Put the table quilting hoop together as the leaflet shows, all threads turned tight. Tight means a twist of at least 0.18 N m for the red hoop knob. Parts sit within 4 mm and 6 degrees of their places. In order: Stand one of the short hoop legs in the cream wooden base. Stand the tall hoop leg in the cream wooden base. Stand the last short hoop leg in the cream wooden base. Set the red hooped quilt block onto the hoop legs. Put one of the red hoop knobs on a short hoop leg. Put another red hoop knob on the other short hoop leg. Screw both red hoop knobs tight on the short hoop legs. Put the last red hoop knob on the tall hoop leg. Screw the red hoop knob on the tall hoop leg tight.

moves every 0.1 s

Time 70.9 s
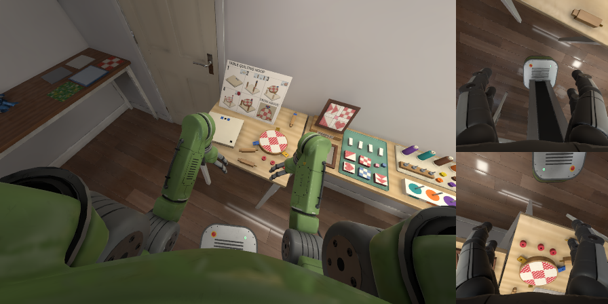C559 R571662319500600500400500510126t518426647i518574647m482574647r482426647e554621248 L481643323500600500600500491126t518574647i518426647m482426647r482574647e455607255

R500499499 L500500499
R499500500500498500500t500506500i500494500m500494500r500506500 L499500505501498500500
R497500501501494500500t500512500i500489500m500489500r500511500 L497500514503495499500
R494501504501489501500i500489500m500489500r500511500 L486498526505492499500
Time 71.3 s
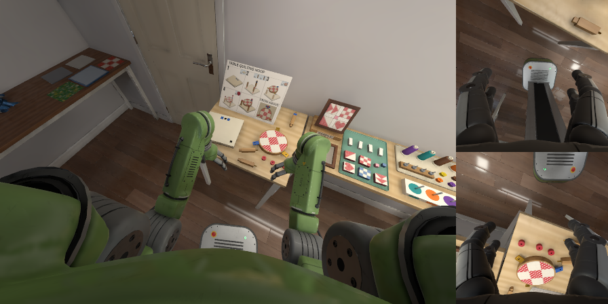C559 R570662320500600501400500504115t518435647i518565647m482565647r482435647e554621248 L480643327501600502600500496126t518574647i518426647m482426647r482574647e456608257

R489502507502486501500t500509499i500489499m500489499r500511499 L471494537507490499500
R485503510502484501500t500506500i500489500m500489500r500511500 L459490542508489499500
R482503512502484501500t500505500i500489500m500489500r500511500 L453488540507489500500
R481504514502483501500t500506500i500488500m500488500r500512500 L450486536507490501500
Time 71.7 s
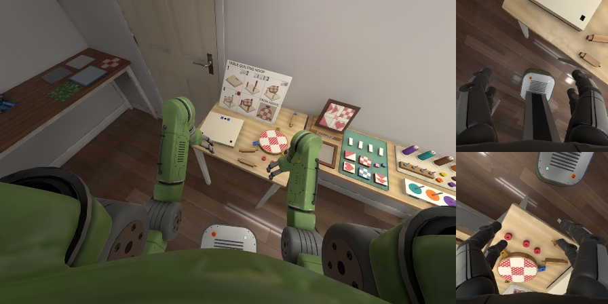C559 R564663324498600502402498481094t518443647i518553647m482553647r482447647e554621249 L463639344500599511599498511126t518574647i518426647m482426647r482574647e456610266

R480504515502483501500t500507500i500489500m500489500r500511500 L449485533507491501500
R479505515502483501500t500508500i500489500m500489500r500511500 L447484530507492501500
R479505515502484501500t500508500i500488500m500488500r500512500 L446483527506492502500
R479505515503484501500t500508500i500488500m500488500r500512500 L445483525506492502500
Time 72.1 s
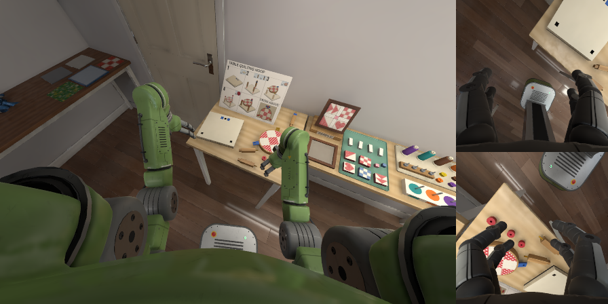C559 R555666331496600504409498458071t518452647i518539647m482539647r482461647e553622254 L441633357497598519597498523126t518574647i518426647m482426647r482574647e452609276

R478505515503484502500t500509500i500488500m500488500r500512500 L444482523506492502500
R478506515502484502500t500509500i500490500m500490500r500510500 L443481520506492503500e482491519
R479506516502484501500t500510500i500495500m500495500r500505500 L443481517506491503500e482487516
R479507516502484501500t500512500i500496500m500496500r500504500 L442480513507491503500e481488514
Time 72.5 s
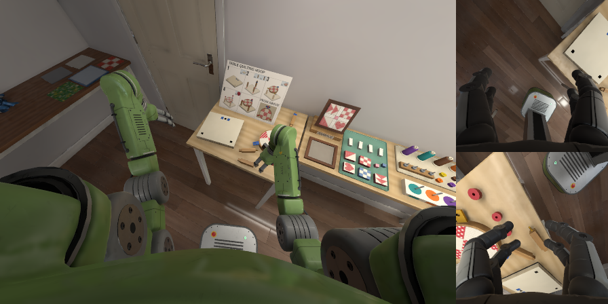C559 R546669338493600505422498438049t518464647i518529647m482529647r482471647e553623259 L418626365492596526594498534126t518574647i518426647m482426647r482574647e445605284

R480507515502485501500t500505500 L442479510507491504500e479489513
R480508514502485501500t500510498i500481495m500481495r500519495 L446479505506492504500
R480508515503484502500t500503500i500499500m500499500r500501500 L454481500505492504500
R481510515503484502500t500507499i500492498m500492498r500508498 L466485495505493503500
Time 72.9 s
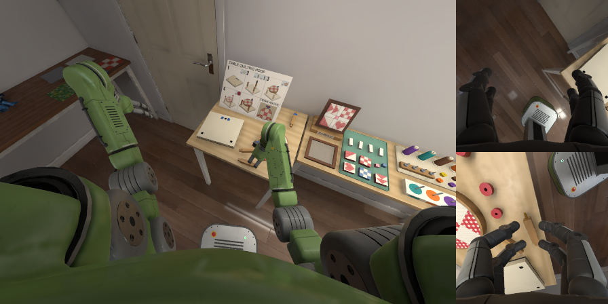C559 R537672345490599506438498422031t518473646i518520645m482520645r482480645e551623265 L396618367484593532589499545126t518574647i518426647m482426647r482574647e437600288

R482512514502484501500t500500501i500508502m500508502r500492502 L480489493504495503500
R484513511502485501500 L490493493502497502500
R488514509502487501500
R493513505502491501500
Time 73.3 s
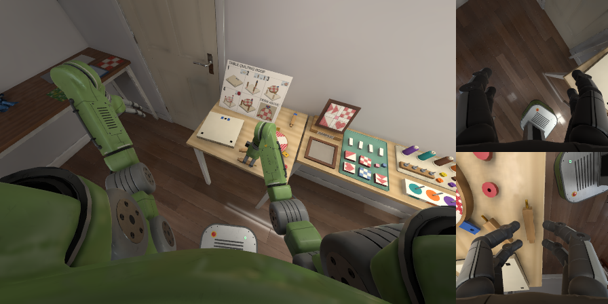C559 R531678350488599505455500411037t518473647i518526647m482526647r482474647e549624270 L392616365482592534588500548126t518574647i518426647m482426647r482574647e435600287

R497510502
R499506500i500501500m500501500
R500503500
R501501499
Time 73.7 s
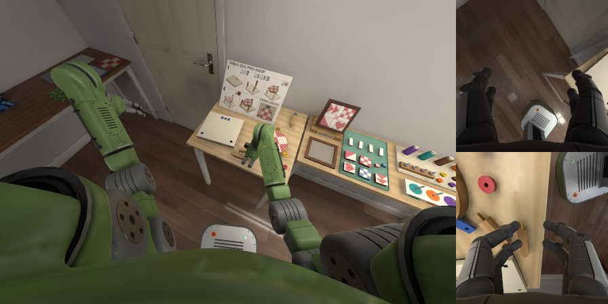C559 R530681350488599506457500410038t518473647i518527647m482527647r482474647e549625270 L392616365482592534588500548126t518574647i518426647m482426647r482574647e435600287

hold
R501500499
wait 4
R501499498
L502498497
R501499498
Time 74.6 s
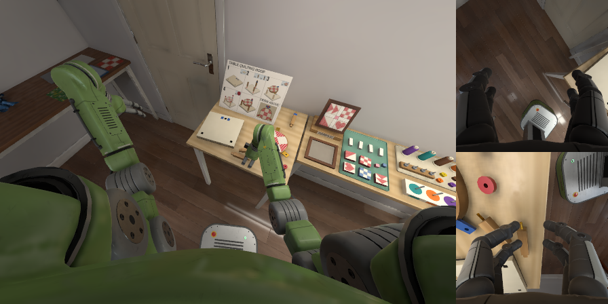C559 R530681350488599506457500410038t518473647i518527647m482527647r482474647e549625270 L392616365482592534588500548126t518574647i518426647m482426647r482574647e435600287

hold
hold
R500498500t500501500i500499500m500499500r500501500
R494494507502499499500t500503499i500496499m500496499r500504499
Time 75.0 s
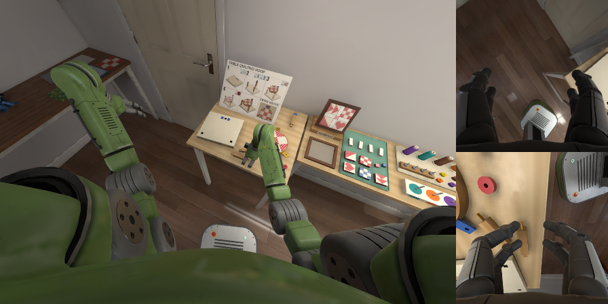C559 R530680351488599506457500410037t518473647i518527647m482527647r482474647e549625270 L392616365482592534588500548126t518574647i518426647m482426647r482574647e435600287

R487490515504499499500t500510497i500485496m500485496r500515496
R481489520505499498500t500503499i500495499m500495499r500505499
R479492520505499498500t500499501i500502501m500502501r500497501
R484501514
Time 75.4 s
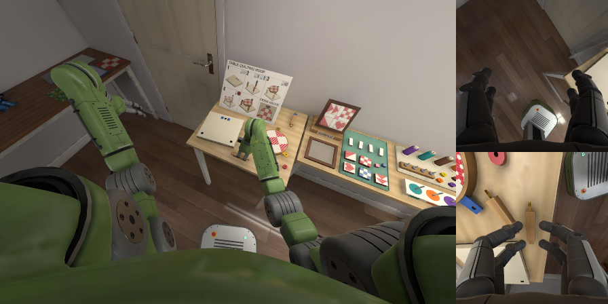C559 R522677359490599513458507409028t518477646i518521646m482521646r482479646e546623275 L392616365482592534588500548126t518574647i518426647m482426647r482574647e435600287

R492509507502499499500
R498510501
R500505499
hold
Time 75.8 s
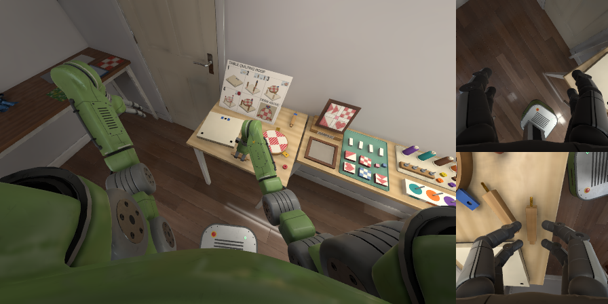C559 R521680360491599513459508409032t518476647i518524647m482524647r482475647e545624277 L392616365482592534588500548126t518574647i518426647m482426647r482574647e435600287

R502500499
hold
hold
hold
hold
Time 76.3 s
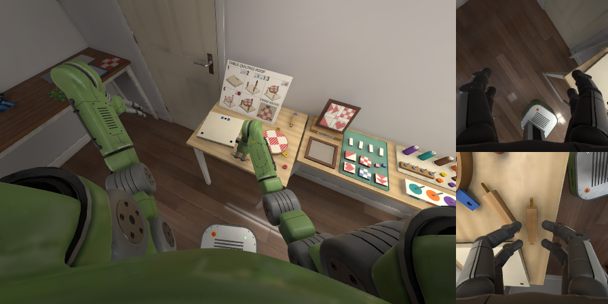C559 R521680360491599513459509409032t518476647i518524647m482524647r482475647e545624276 L392616365482592534588500548126t518574647i518426647m482426647r482574647e435600287

R500504499
R500510499
R500515499501500501500
R500516500
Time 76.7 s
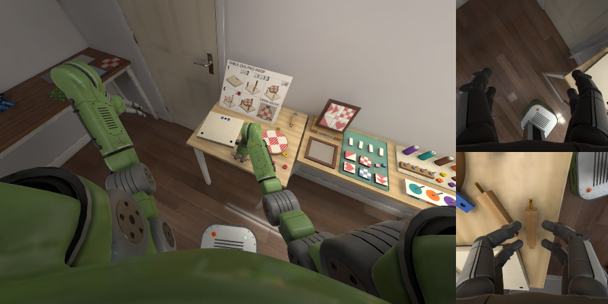C559 R521685360490599514459509409032t518476647i518524647m482524647r482475647e545625276 L392616365482592534588500548126t518574647i518426647m482426647r482574647e435600287

R500515500
R500513499
R500510498
R501506499
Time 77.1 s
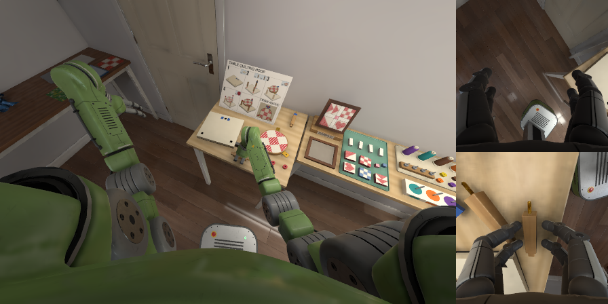C559 R520690360490599514459509409032t518476647i518524647m482524647r482475647e545626276 L392616365482592534588500548126t518574647i518426647m482426647r482574647e435600287

R501503499500500500500
R501502499
hold
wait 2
R501500500t500505500i500496501m500495500r500505500
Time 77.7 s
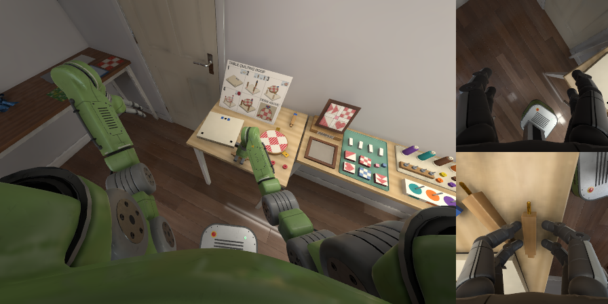C559 R520691361491599514459509409032t518476647i518524646m482524647r482475647e545626277 L392616365482592534588500548126t518574647i518426647m482426647r482574647e435600287

R502500500
R502500501t500505500m500495500r500505500
R502501501t500505500i500495500m500495500r500505500
Rt500504500i500494500m500496500r500505500
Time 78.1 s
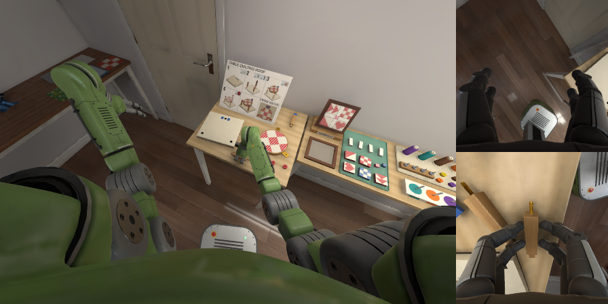C559 R521691361491599514459509409023t518481647i518521647m482519647r482481647e545626277 L392616365482592534588500548126t518574647i518426647m482426647r482574647e435600287

R501500500t500508497i500487496m500488496r500512496
R501498500t500521489i500468484m500469484r500531484
R501495500t500530482i500458472m500458472r500542472
R501488499t500524488i500466481m500465480r500534481
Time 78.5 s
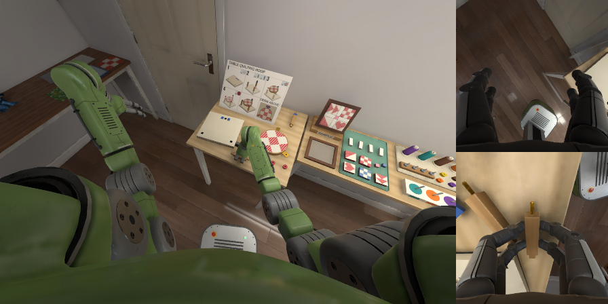C559 R521690361491599514459509409015t518485645i518517646m482516646r482484645e545626277 L392616365482592534588500548126t518574647i518426647m482426647r482574647e435600287

R500481499501499499500t500516493i500474488m500474488r500525489
R497473502504494494500i500475488r500524489
R493469506508488488500
R488471510512482481500
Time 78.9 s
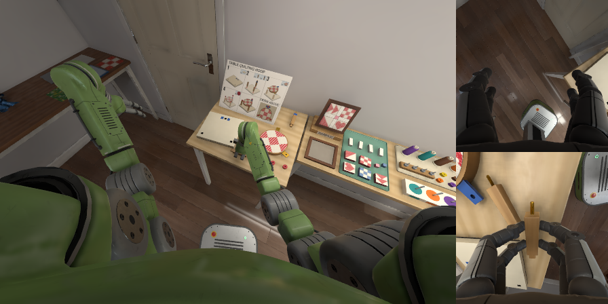C559 R519680363497598519468517407016t518485645i518517646m482516646r482484646e543624277 L392615365482592534588500548126t518574647i518426647m482426647r482574647e435600287

R486475513515479476500
R485480514516477473500
R486483514516477472500t500519491i500471485m500470485r500528486
R487486513516478471500t500521489i500468482m500467482r500531483
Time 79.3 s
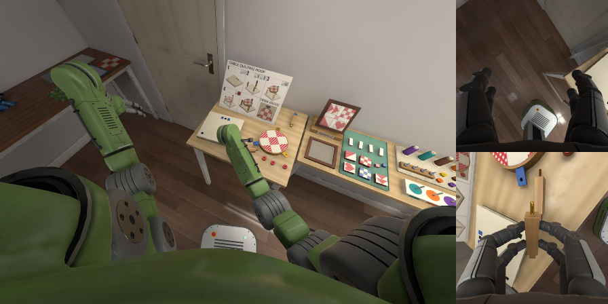C559 R514671369522587543509542410016t518485645i518517646m482516646r482484646e536623274 L392616365482592534588500548126t518574647i518426647m482426647r482574647e435600287

R489487512516479471500t500522489i500466482m500466481r500533482
R490489512515479470500
R491491512515479470500
R492492512514479469500
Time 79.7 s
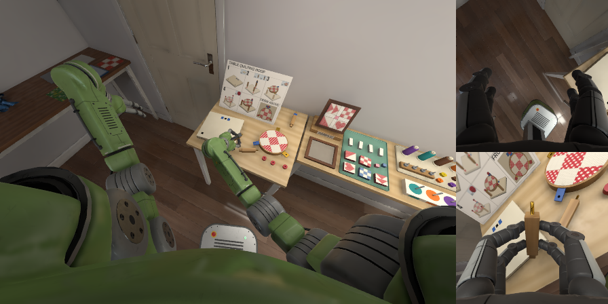C559 R510666376538562569554546429015t518485645i518517646m482516646r482484645e532625271 L392616365482592534588500548126t518574647i518426647m482426647r482574647e435600287

R494494511514479469500
R495496510513479469500
R497500509512480469500
R499503507510482471500
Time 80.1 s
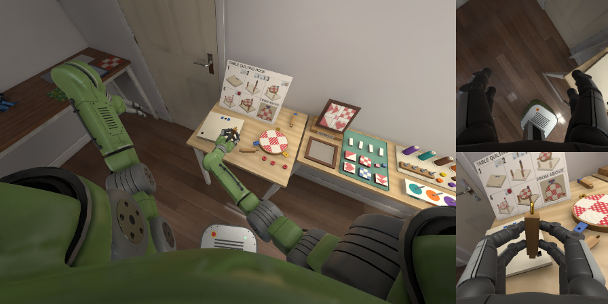C559 R507663381535530589587524458015t518485645i518517646m482516646r482484645e533629267 L392616365482592534588500548126t518574647i518426647m482426647r482574647e435600287

R500506505508485476500
R501508503505489483500i500467482r500532483
R501510502503493490500t500519491i500470485m500470484r500528486
R501509501502497495500t500517493i500473487m500473487r500525488
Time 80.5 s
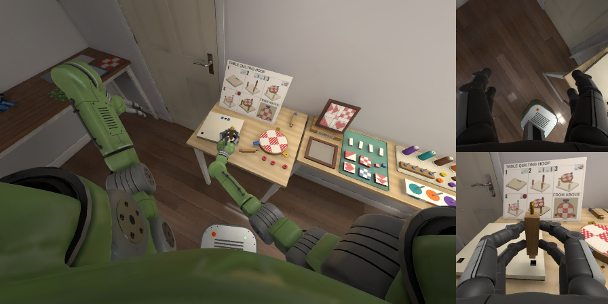C559 R506666384525515596597501474016t518485645i518517646m482516646r482484645e535631266 L392616365482592534588500548126t518574647i518426647m482426647r482574647e435600287

R501506500t500515494i500476489m500476489r500522490
hold
R501500498500500501500
hold
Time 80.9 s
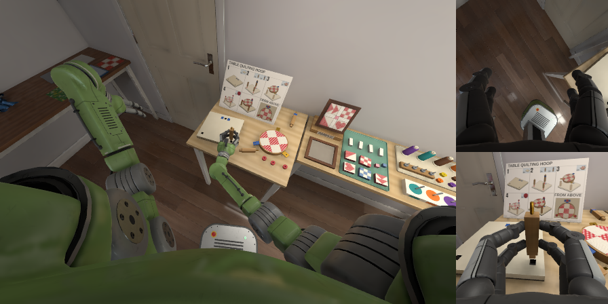C559 R506668384525513596597500475016t518485646i518517646m482516646r482484646e535632266 L392616365482592534588500548126t518574647i518426647m482426647r482574647e435600287

Rt500515493i500477489m500477489
Ri500477490r500522491
Rt500514494
R501500500t500515493m500476489r500522490
R500504500499502499500
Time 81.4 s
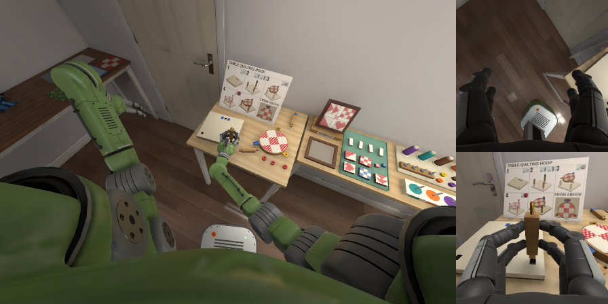C559 R506668384525514596597501475016t518485646i518517646m482516646r482484646e535632267 L392616365482592534588500548126t518574647i518426647m482426647r482574647e435600287

R500507500499504499500
R500509500
R500508500500502499500
R501508499
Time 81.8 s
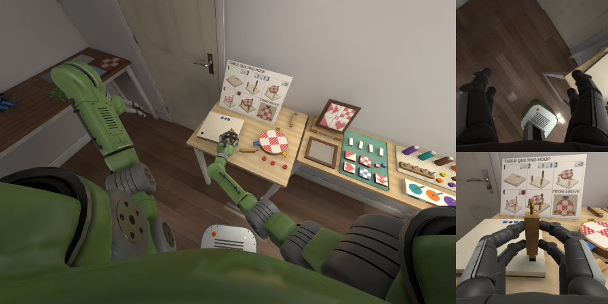C559 R506672384529514595596499471016t518485646i518517646m482516646r482484646e532631270 L392616365482592534588500548126t518574647i518426647m482426647r482574647e435600287

R501507498
R502508498
R501508499
R501508499
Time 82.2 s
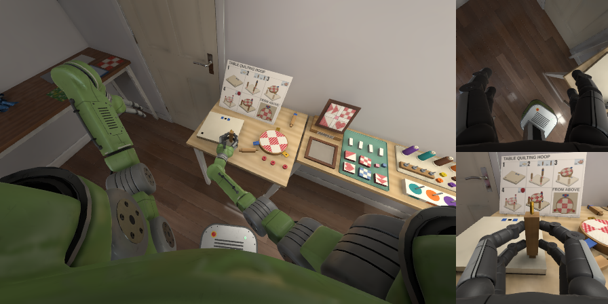C559 R506675385529513595596499471016t518485646i518517646m482516646r482484646e530630272 L392615365482592534588500548126t518574647i518426647m482426647r482574647e435600287

R501509499t500518492i500473486m500473486r500526487
R502509499t500520490i500470484m500469483r500529485
R502508499t500522489i500466482m500466481r500532483
hold
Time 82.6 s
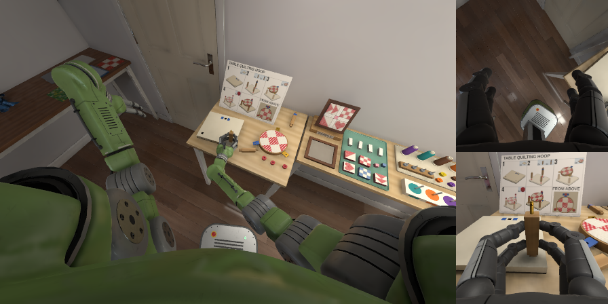C559 R506676385529513595596499471016t519485645i518517646m482516646r482485645e529630273 L392616366482592534588500548126t518574647i518426647m482426647r482574647e435600288

Rt500523488i500466481m500465480r500532482
hold
hold
R503508498t500532481i500455468m500454467r500543470
R503510497498499501500t500534478i500452464m500452463r500546466
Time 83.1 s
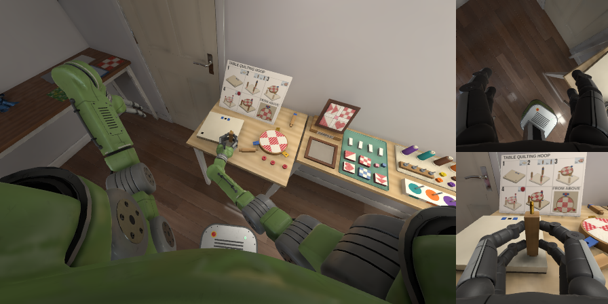C559 R506676385529513595596499471015t519485645i518517646m482516646r482485645e529630274 L392616366482592534588500548126t518574647i518426647m482426647r482574647e435600288

R503512497i500452463m500451462r500547465 L501499500
R503512497t499534478
R503511497i500451463
R503510497
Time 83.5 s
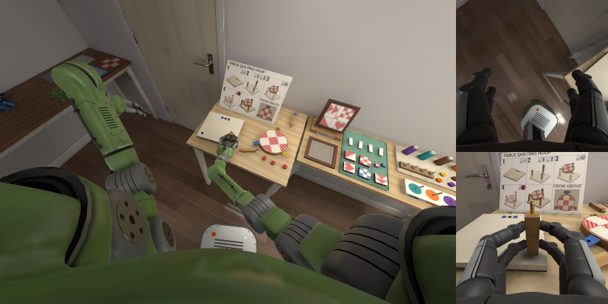C559 R506678385528514595596499472015t519486645i518517645m482516645r482485645e529630274 L392615366482592534588500548126t518574647i518426647m482426647r482574647e435600288

R503511497t500534478m500451463r500547464
hold
R503507497
R503503498
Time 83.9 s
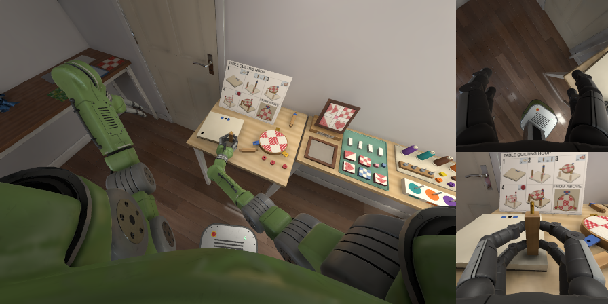C559 R506678385528514595596499472015t519486645i518517645m482516646r482485645e529630274 L392615366482592534588500548126t518574647i518426647m482426647r482574647e435600288

R502501498499501500500
R502500498
R501499498500500500500
hold
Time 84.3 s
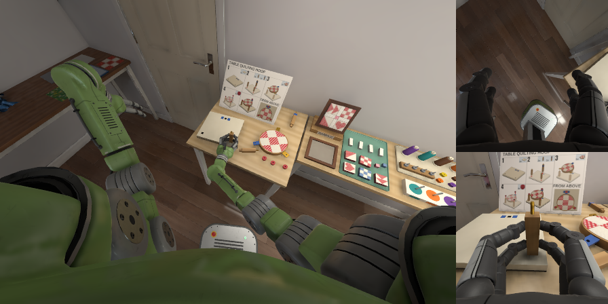C559 R506678384529514595596499471015t519486645i518517645m482516646r482485645e530630272 L392615365482592534588500548126t518574647i518426647m482426647r482574647e435600287

hold
Rt500530482i500456470m500456470r500542471
Rt500521490i500468483m500468483r500531484
Rt500507497i500488496m500488496r500512496
Rt500499500i500500501m500500501r500500501
R501498498t500499500i500501500m500501500r500499500
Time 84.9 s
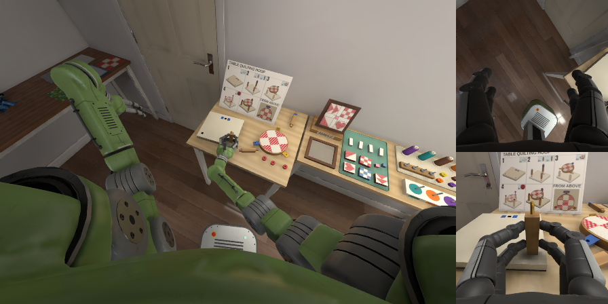C559 R506678384529515595596499471019t519484645i518518647m482518647r482483646e530630272 L392615365482592534588500548126t518574647i518426647m482426647r482574647e435600287

R501498498t500499499i500501499m500501499r500499499
R501499497t500499499i500501499m500501499r500499499
R500499494t500495500i500505500m500506500r500495500
R498498488t500491501i500508500m500508500r500491500
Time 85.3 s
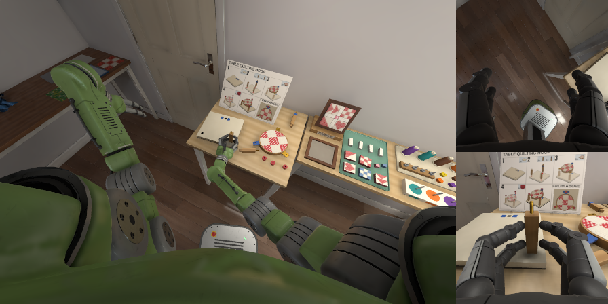C559 R506678383529515595596499471025t519480645i518521646m482521646r482480646e530631271 L392616365482592534588500548126t518574647i518426647m482426647r482574647e435600287

R496496484t500491501r500491500
R494494479t500495501i500504500m500504500r500495500
R496489477501501501500r500498501
R508481479501507507500
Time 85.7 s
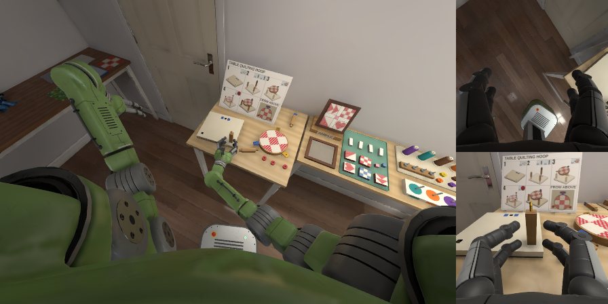C559 R504674374530515594595500470037t519473646i518527646m482526646r482473646e533632265 L392615365482592534588500548126t518574647i518426647m482426647r482574647e435600287

R524473484500514515500
R541469488497519521500
R554468490493521523500
R561469490490520523500
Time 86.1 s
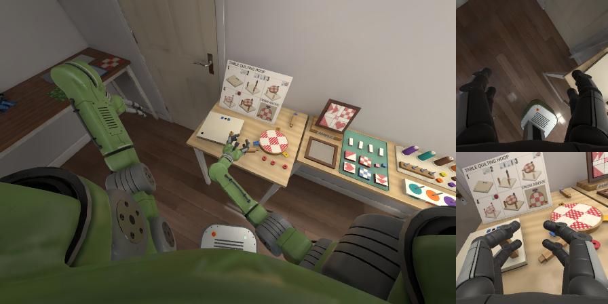C559 R522662370546532583581523446037t519473646i518527646m482526646r482473647e540632258 L392615365482592534588500548126t518574647i518426647m482426647r482574647e435600287

R563471490489518521500
R564472489487517520500
R564472489486515519500
R564472488487514518500
